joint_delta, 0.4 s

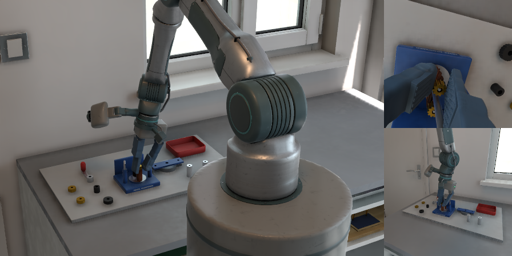R joints 0 59 98 30 25 -24, 587 48 79, 1 21 -98, 6 98 21, 15. Torso joints 370. Base. Camera -915 680 977, 80 -43 -43, -47 -88 1

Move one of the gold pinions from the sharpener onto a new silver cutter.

R501478511489510512492 B500500500
